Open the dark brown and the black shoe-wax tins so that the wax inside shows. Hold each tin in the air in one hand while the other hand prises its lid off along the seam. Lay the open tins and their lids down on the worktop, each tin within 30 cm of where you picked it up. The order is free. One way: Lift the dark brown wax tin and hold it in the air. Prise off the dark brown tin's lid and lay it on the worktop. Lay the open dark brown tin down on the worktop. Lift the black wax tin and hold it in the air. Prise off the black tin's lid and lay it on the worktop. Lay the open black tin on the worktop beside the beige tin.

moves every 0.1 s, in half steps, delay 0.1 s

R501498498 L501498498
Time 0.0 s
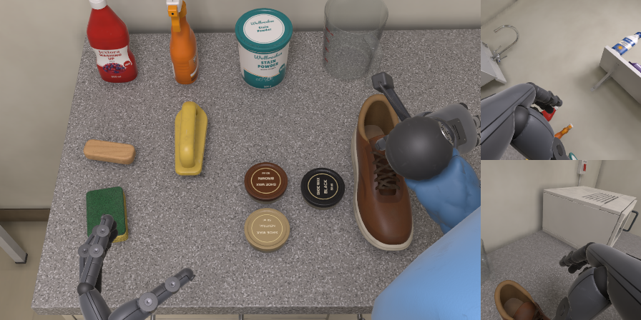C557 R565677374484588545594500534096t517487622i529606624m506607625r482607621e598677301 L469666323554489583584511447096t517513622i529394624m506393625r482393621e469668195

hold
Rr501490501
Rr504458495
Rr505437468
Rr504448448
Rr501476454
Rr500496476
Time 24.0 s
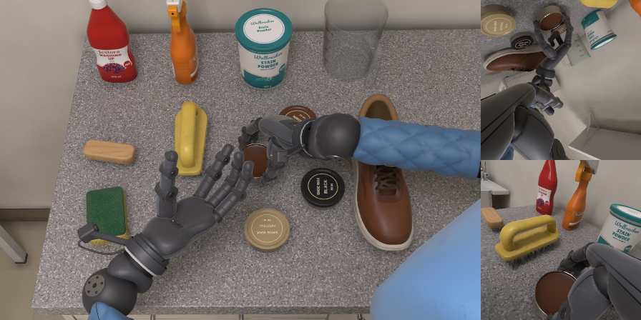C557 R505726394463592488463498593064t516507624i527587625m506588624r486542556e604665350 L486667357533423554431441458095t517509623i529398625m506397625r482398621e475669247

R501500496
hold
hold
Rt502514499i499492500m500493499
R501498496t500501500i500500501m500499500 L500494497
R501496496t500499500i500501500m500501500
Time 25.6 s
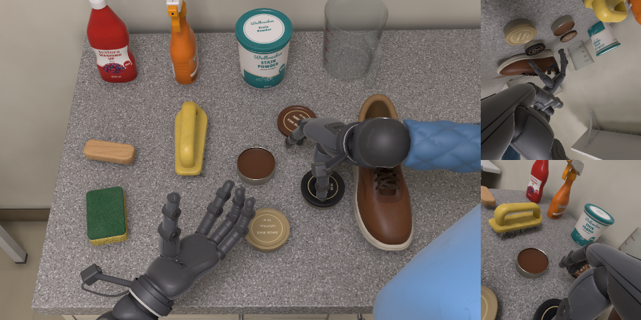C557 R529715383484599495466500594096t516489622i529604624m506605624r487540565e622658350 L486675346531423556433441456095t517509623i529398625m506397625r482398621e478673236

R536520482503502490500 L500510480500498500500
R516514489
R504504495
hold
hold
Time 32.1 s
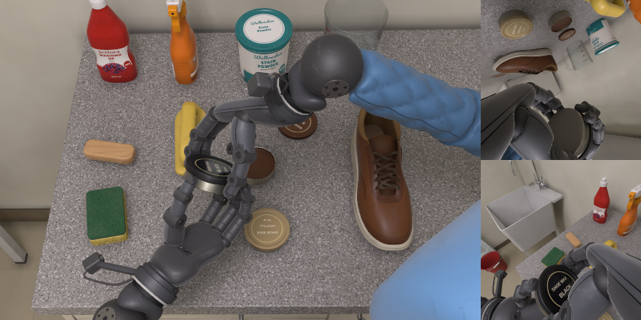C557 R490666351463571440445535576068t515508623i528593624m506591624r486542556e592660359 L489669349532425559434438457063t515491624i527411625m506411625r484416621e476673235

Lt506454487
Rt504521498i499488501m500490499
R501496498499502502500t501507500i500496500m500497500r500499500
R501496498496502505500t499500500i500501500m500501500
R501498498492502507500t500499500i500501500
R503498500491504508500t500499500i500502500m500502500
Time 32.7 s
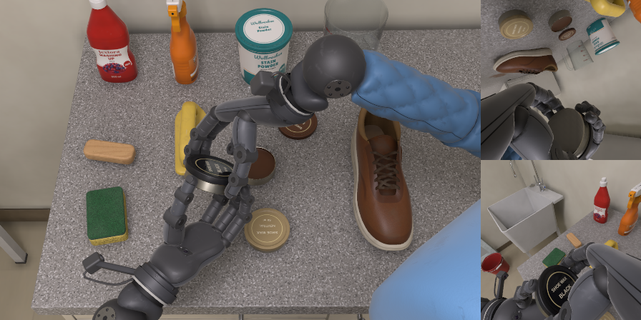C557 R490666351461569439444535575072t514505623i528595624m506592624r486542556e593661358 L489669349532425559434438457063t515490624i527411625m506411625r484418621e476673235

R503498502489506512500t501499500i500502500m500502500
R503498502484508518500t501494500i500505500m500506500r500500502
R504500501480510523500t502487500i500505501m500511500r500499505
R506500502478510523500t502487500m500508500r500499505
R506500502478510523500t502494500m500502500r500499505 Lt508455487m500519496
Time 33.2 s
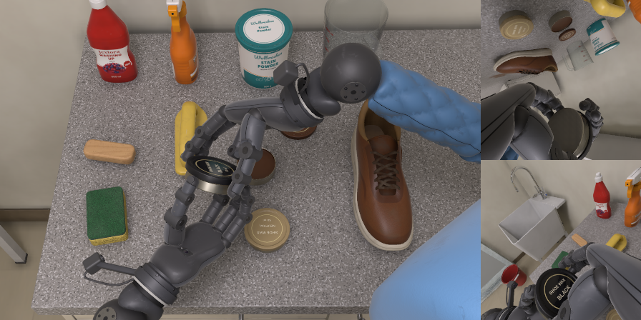C557 R491666352447552433444538574090t516495624i529602625m506601625r487541560e600664352 L489669349532425559434438457063t515490624i527410625m506411625r484418621e476673235

R503500502478510523500t501501500i500498500r500499505
R503500502482510521500m500498500r500499505
R503500500486508515500
R501498498491504508500
R501498498
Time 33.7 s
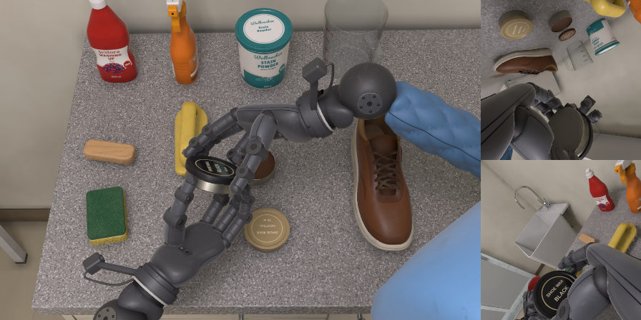C557 R491666353434530431443540572090t517494623i528600625m506600624r487540566e607668343 L489669349532425559434438457063t517490624i528410625m506411625r484418621e476673235

hold
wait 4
R499496494
hold
hold
hold
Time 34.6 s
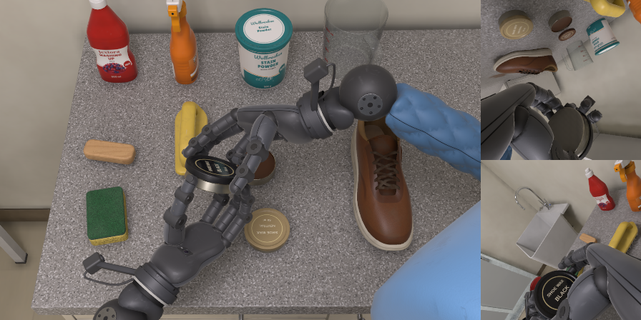C557 R491666353434529431443540571090t517494623i528600625m506600624r487540567e607668343 L489669349532425559434438457063t517490624i528410625m506411625r484418621e476673235

Rt500507500i500495500m500494500
Rt500512500i499489500m500488500
Rt500513500i499489500m500488500
Rt500512500i500498500m500488500
Rt500509501i500497501m500498500
Rt501527499i499487501m500490499r500500498
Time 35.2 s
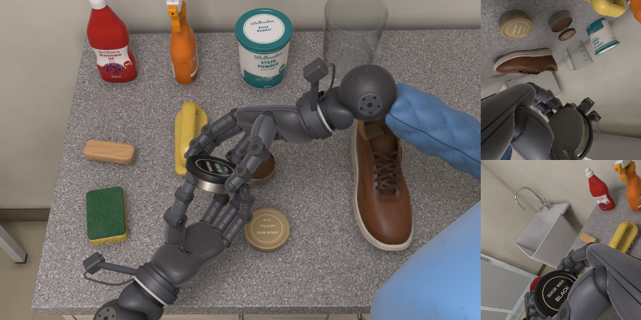C557 R491666353434529431443540571072t517503623i528593625m506590625r487540567e607668343 L489669349532425559434438457063t516490624i528410625m506411625r484418621e476673235

Rt502544493i498477500m500481497r500500497
Rt503548490i498474499m500477496
Rt503548489i498473498m500476495r500500497
Rt504547489i498473498r500500497
R502496501r500500497
R504490505r500500497
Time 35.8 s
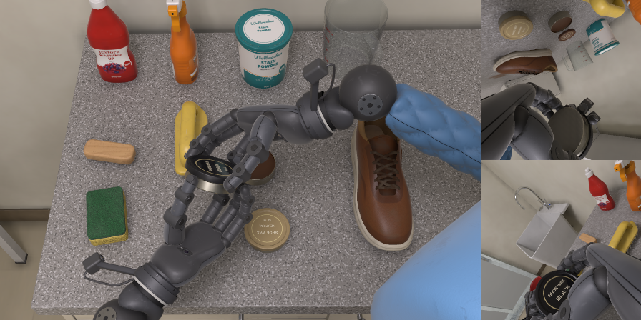C557 R491666353434529431443540571069t517506624i528592625m506590624r487540562e607668343 L489669349532426559435438457063t516490624i528410625m506411625r484418621e476673235

R509482512
R513472520m500476496r500501497
R515464526
R518456533
R514468518t505544491i498473499m500482497r500501499
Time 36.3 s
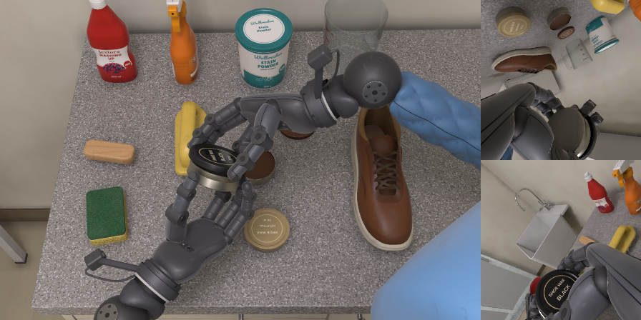C557 R493661357434529431443540572067t515507624i528593625m506587624r487541558e607666346 L489668349532425558434438457062t516490624i528410625m506412624r484418621e476673235

R507484508t505542491i498475499m500485497r500501499
Rt505540492r500501499
Ri498476499m500486497r500501499
hold
R496510495507498498500t504533495i498482500m500490498 L490496490t506461491i498526498m500515498
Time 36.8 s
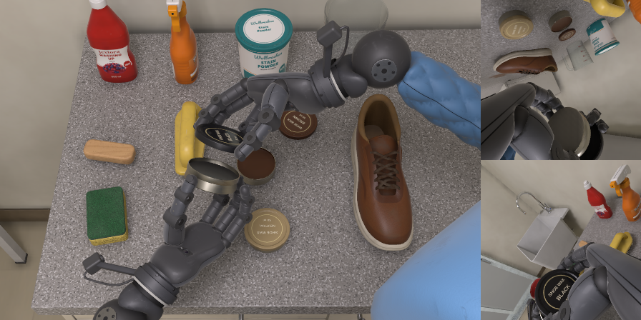C557 R494657360434529431443540571067t516506624i528593625m506586624r486543557e608665348 L489669349532425559434438457062t517490624i528410625m506412624r484418621e476673235

R492530491516496492500t503526497i499485500m500493499 L471496476t505469494i498521499m500512499
R487548490524496488500t503521499i499487501m500495500 L452498461t504477497i498517500m499510499
R484560488529496484500t502517499i499489501m500496500 L436498452t503481498i498514500m499509499
R482564487533494482500t501515500i499490501m500496500 L431498446t502484498i498513500
R482566487534494481500t501514500m500497500 L429498444t501485499i499512500m500508499
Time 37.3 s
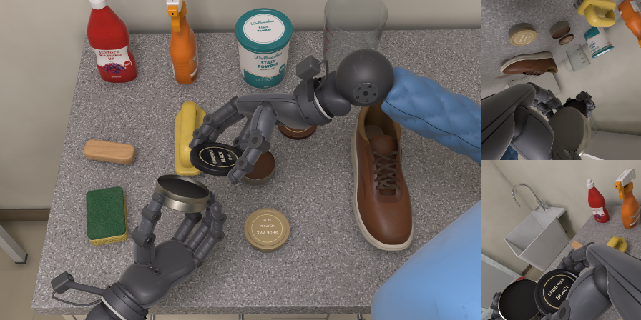C557 R492670358440548436444532576068t518506624i528594624m506588625r486543557e606665349 L477669341532426559434438457064t519491624i528409625m506412624r484418621e472673229

R485566486533494482500t501513500 L431498446t500486499i499511500m500507499
R485568486533494482500t501512500 L431496448t500487499i499510500
R484568485533494482500t501511500m500498499 L441496456m500505500
R482566487533494482500 L452496464t501487500
R482566487535494484500 L471498476t500488500i499509501
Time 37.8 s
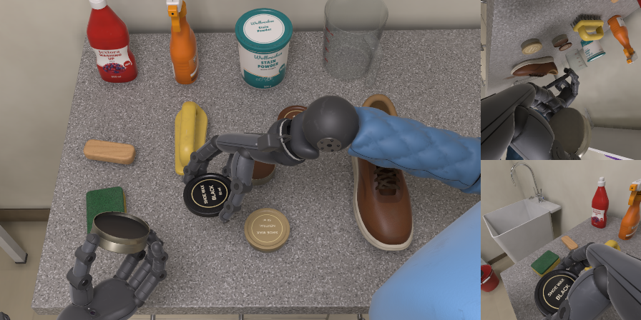C557 R487690355454575452443516580069t518505624i528594624m506588625r486543556e600668346 L459669328532426559434438457064t518492623i527410624m506413624r484418621e464670221

R485568486535494484500t500511500i499491501 L488498489
R485570486533494482500t500510500 Li499508501
R484570485533494482500 Li499508500
R485574486531496486500e467510478
R488582489527496488500
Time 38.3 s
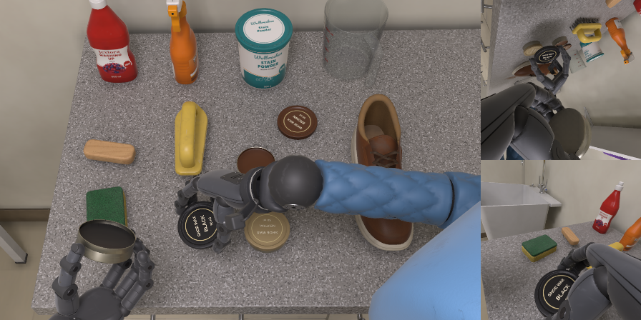C557 R483711353470593477439500579069t517505624i528594625m506589624r486543556e592671340 L456669325532425559434438457065t518493624i527411625m506413625r484418621e463669220

R493576492517496490500 Li499507500
R498560496508498496500
R501536498
hold
R501500498
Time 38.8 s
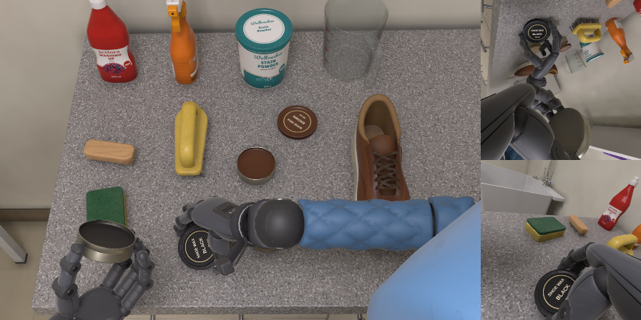C557 R481727352476596487437495578069t517505624i528594625m506588624r486543557e587673335 L456669325532425559434438457065t518493624i527410625m506413625r484418621e463669220

hold
R501500498
hold
hold
L503496500
hold
L503498500t500488499
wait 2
R501498498t501508500i499493500m500499500
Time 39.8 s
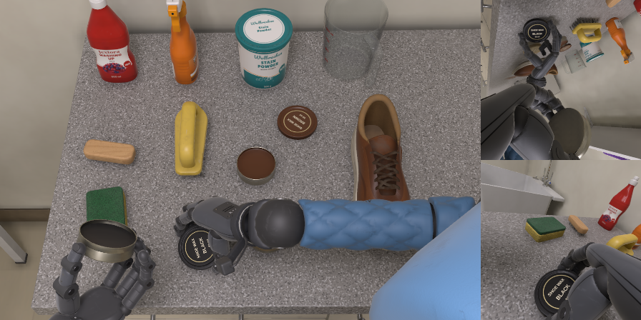C557 R481727352475596487438495578069t517505624i528593625m506588624r486543557e587673335 L456669326532425559434438457065t517493623i527410625m506413625r484418621e463669220

Rt500503500i500498500
R501496498t500499500i500501500m500501500
Rt500499500i500501500
R501494498t500498500i500502500m500502500
R503490500t500498500i500502500m500503500
R506472499t500493500i501505500m500508500r500499502
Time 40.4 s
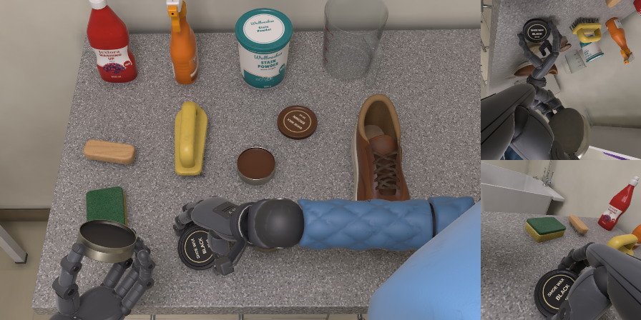C557 R481727352476596487438495578073t517503623i528595624m506590624r486543556e587673335 L456669326532425559434438457065t517493623i527411625m506413625r484418621e463669220

R513452502497502500500t500490500i500505501m500511500r500499505
R534438511492502504500t500492500i500503501r500498506
R560434520487502508500m500504500r500498506
R576436525481504508500i500499500r500499505e582474541
R581440526480504510500r500500504e586466542
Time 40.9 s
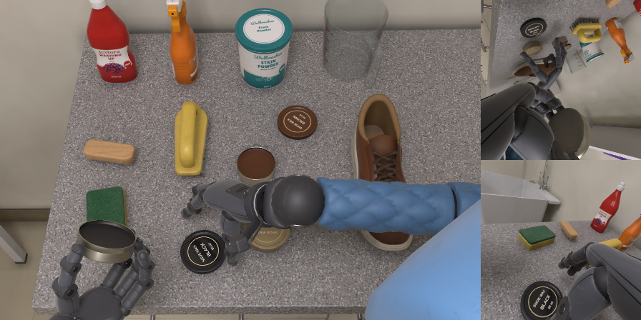C557 R488714354473594482439498579092t517492623i529601625m506601624r487541563e596672339 L456669326532425559434438457065t517493623i527411625m506413625r484418621e463669220

R581444526480504510500
R582446524480504510500 L504496501
R581442526477504510500 L520496513
R574438525476504512500 L541498528
R559430522472504514500 L558498539
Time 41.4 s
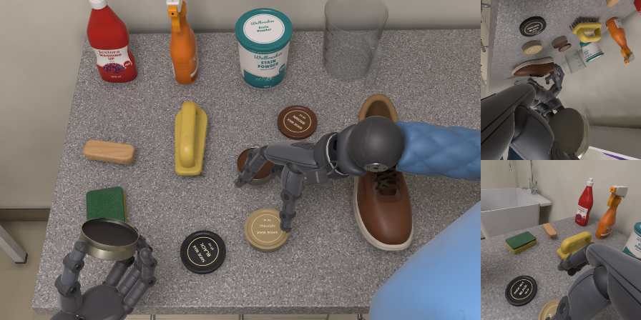C557 R510699361463586465442508581090t517492623i528597626m506601624r487541567e620660349 L458669327532425559434438457065t517493623i527411625m506413625r484418621e464669221

R538424516469504514500 L570496547e521510526
R508420506468506516500 L573496550e523508530
R481422498468506516500 L571498549
R454426491471506516500 L570498547
R438432486473506512500 L565498544
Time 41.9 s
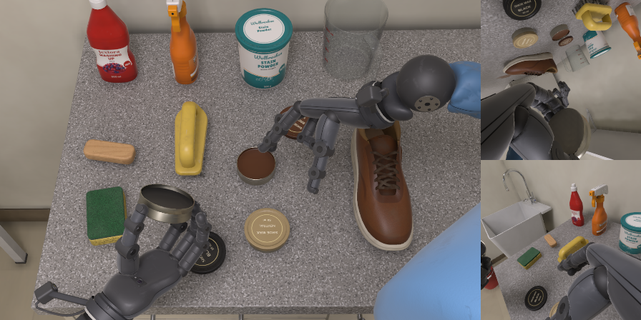C557 R516678364450567446444522580090t517492623i528597626m506601624r487541567e631646356 L476669340532425558434438457065t517493623i527411625m506413625r484418621e471672228

R428438479473504512500 L554496535
R425446473476504512500 L541496526
R428470463479504512500 L523496512
R437494458486504509500
R457512460491502506500
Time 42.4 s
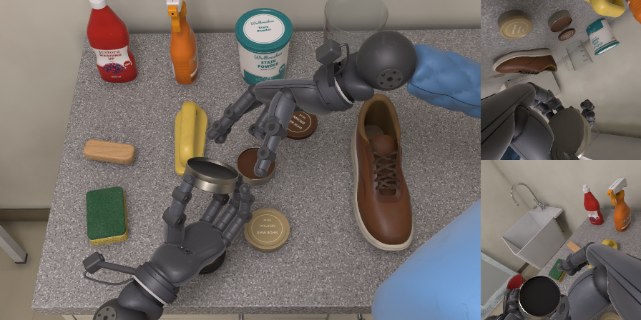C557 R497663358440546434444535575090t517492623i528597626m506601624r487541567e614656358 L489669350532425559434438457065t517493623i527411625m506413625r484418621e477673235

R478522469
R493518482
hold
R502498497
hold
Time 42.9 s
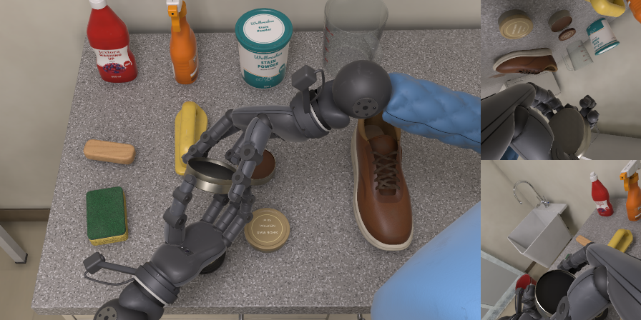C557 R490667352439542433444536574090t517492623i528597626m506601624r487541567e608661354 L489669349532425559434438457065t517493623i527411625m506413625r484418621e477673235

hold
hold
R501498498
L500498497
hold
L500496497
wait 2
Rt500506500i500501498m500494500
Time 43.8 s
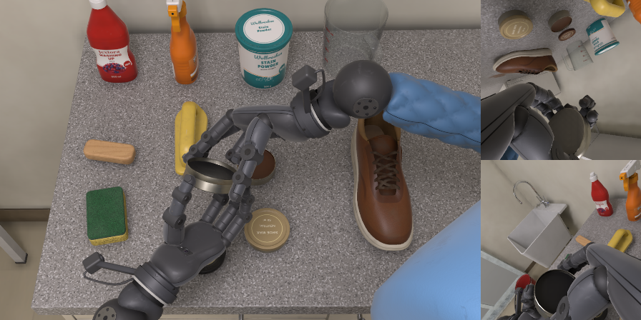C557 R491667352439542433444536574090t517492623i528597626m506601624r487541567e608661354 L489669349532425559434438457065t517493623i527411625m506413625r484418621e477673235

Rt500511500i500495498m500488500
Rt500512500i499493499m500488500
Rt500510499i499492499m500488500
Rt500511500i499489500m500496500
Rt500501500i499494500m500501500
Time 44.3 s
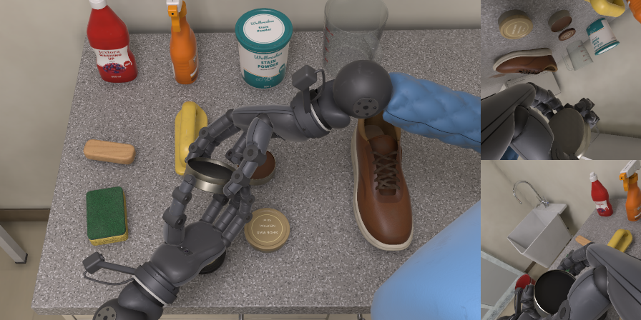C557 R491667352439542433444536574067t517505623i527590625m506589625r487541567e608661354 L489669349532425559434438457065t516493623i527411625m506413625r484418621e477673235

Rt500510500i500498500m500496499r500500499
Rt501520499i500493500m500490499r500500497
Rt502529497i499488500m500486498
Rt502527497r500500497
Rt502527496i499485500m500484498r500500497
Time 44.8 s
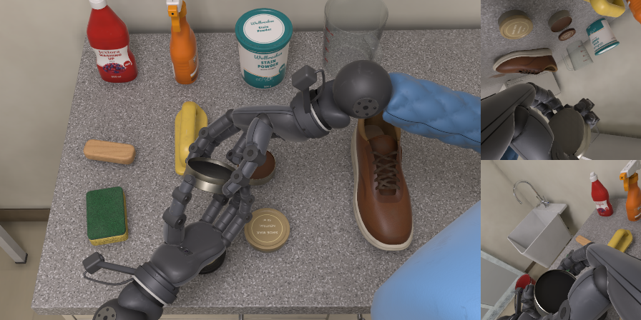C557 R491667352439542433444536574064t516508624i527589625m506589624r487541564e608661354 L489669349532425559434438457065t516493623i527411625m506413625r484418621e477673235

hold
Rr500500497
Rr500500497
hold
Rt503527497i499486500r500501497 L500498497t501494500i500504500m500502500
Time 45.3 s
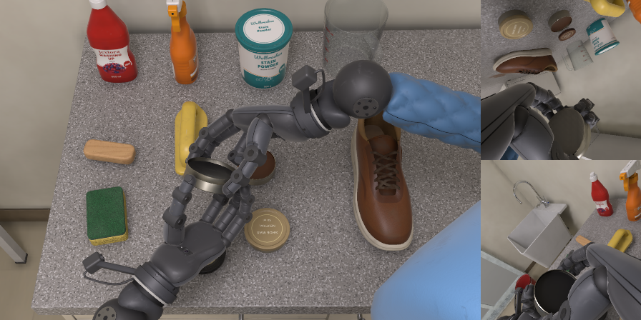C557 R491667352439542433444536574064t516508623i527589625m506588624r487541559e608661354 L489669349532425559434438457065t516493623i527411625m506413625r484418621e477673235

Lt499500500i500501500m500501500
L499500494t500501500i500499500m500499500r500499500
Rr500501499 Lt500501500i500498500m500498500r500498500
L495510486t500502500i500498500m500497500r500497500
L490528473504500498500t500503500i500497500m500497500r500496500
R508498503504502498500 L476534459505500496500t500509500i501492500m500492500r499487500
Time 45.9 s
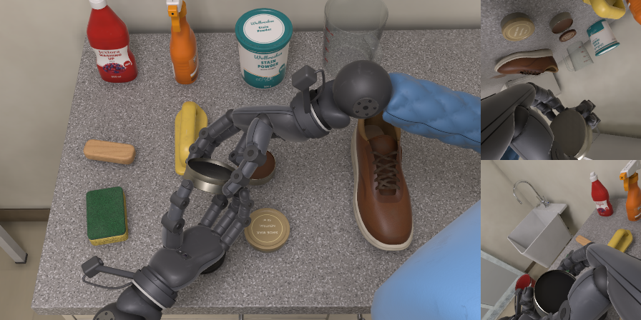C557 R491667352439542433444536574064t517507624i527588625m506588624r486542556e608661354 L488671347532425558434438457070t516495623i528408625m506410625r484416621e477673234

R518500513505502496500 L454526445t501513500i501488500m500488500r499485500
R529512522510504493500 L436514439503500500500r499487499
R540536527520506487500 L427506440i500497500r499492499
R550556530525506484500 L431500448i500501501
R554564531526508482500 L442496457
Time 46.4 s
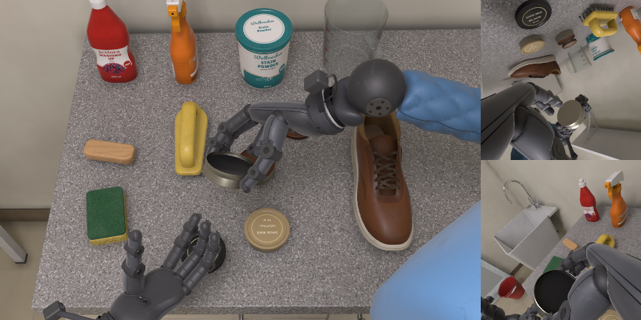C557 R498673358440554441449532580064t517507624i527588625m506588624r486542556e614659354 L473677333530423556433440455095t517509623i529396624m506398625r483399621e473673227

R554566531526508482500 L463496470
R554566531526508482500
R553566532528508483500 L498498496
R553566532528508483500e528496483
R553566530526508482500e524498481
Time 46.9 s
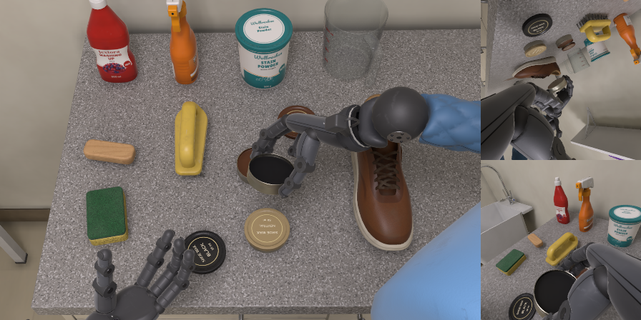C557 R513693368447576461460518590064t517507624i527588625m506588624r486542556e625656350 L466677328530423556433441455095t517509623i529398625m506398625r482398621e469672223

R551566528526508482500e519504474
R551568528526508482500
R550570527526508482500
R542572524521508486500
R531574516516506489500
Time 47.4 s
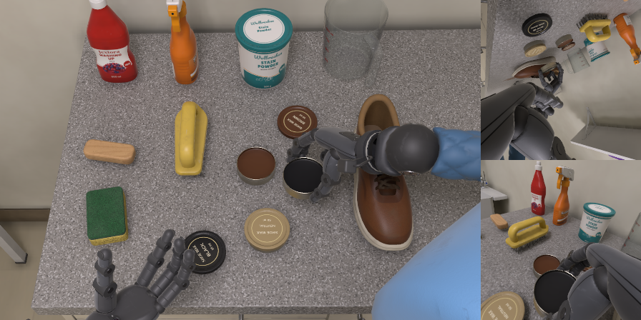C557 R527713378459590485468502595064t517507624i527588625m506588624r486542556e630658342 L466677328530423556433441455095t517509623i529398625m506398625r482398621e469672224

R517568508510502493500
R507552500
R501528498
R500510497
hold
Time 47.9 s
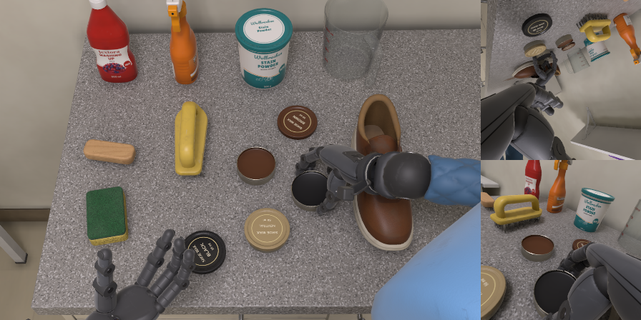C557 R530727380463592491469497595064t517507624i527588625m506587624r486542556e627663336 L466677328530423556433441455095t517509623i529398625m506398625r482398621e469672224

Rt503529496m500486498
hold
Rt501515499i500494500m500493499
R502498497t499500500i500499500m500500501
R501496498t500499500i500501500m500501500
R501496498t500499500i500502500m500502500
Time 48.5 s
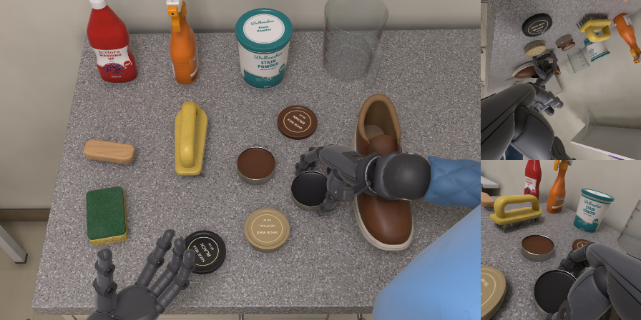C557 R530727380463592491470497595065t517506623i527589625m506588624r486542556e627663335 L466677328530423556433441455095t517509623i529398625m506398625r482398621e469672224

R501482498t500499500i500503500m500502500e506492512
R501458498t500498500i500503500m500503500e513484520
R501432498499500504500t500491500i501508500m500508500r500499504e520476523
R501412498497500508500t500487499i501509500m500513500r500498506
R504402498494500515500t500488499i501508500m500512500r500498507
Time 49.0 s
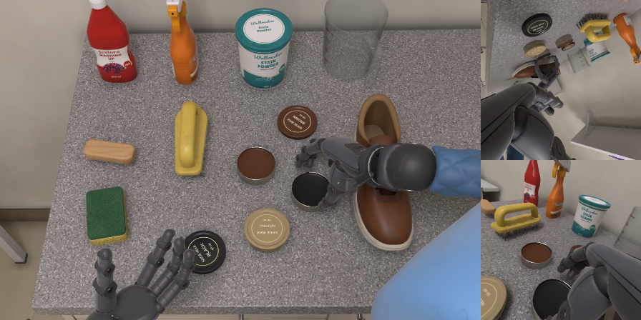C557 R530719380462592491470497595075t517501624i528594625m506593624r487542557e630660339 L466677328530423556433441455095t517509623i529398625m506398625r482398621e469672224

R504402498491500526500i501505499m500507500r500499506
R504412498491498528500r500500504
R501428498494498525500
R501452498495498516500i500501500r500500501
R501478498497500508500r500500501e510484507
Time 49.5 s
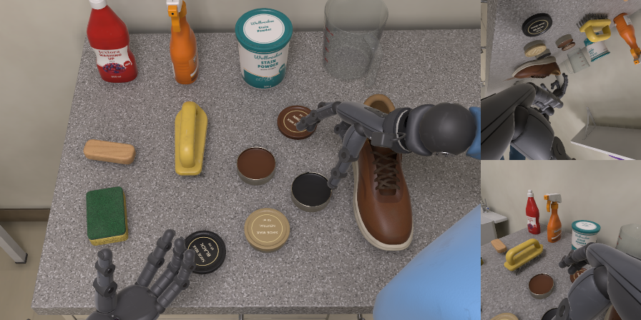C557 R530695380444581485470497595096t517489623i529603624m506604625r487540566e640649343 L466677328530423556433441455095t517509623i529398625m506398625r482398621e469672224

Re502494504
hold
hold
hold
hold
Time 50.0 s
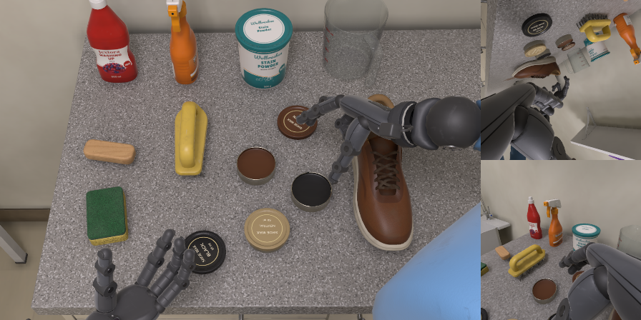C557 R530693380441579483470498595096t517489623i529603624m506604625r487540567e641647344 L466677328530423556433441455095t517509623i529398625m506398625r482398621e469672224

hold
hold
hold
hold
hold
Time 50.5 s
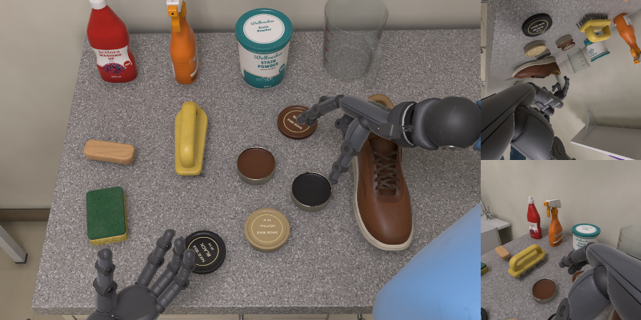C557 R530693380441579483470498595096t517489622i529603624m506604625r487540567e641647344 L466677328530423556433441455095t517509623i529398625m506398625r482398621e469672224

done
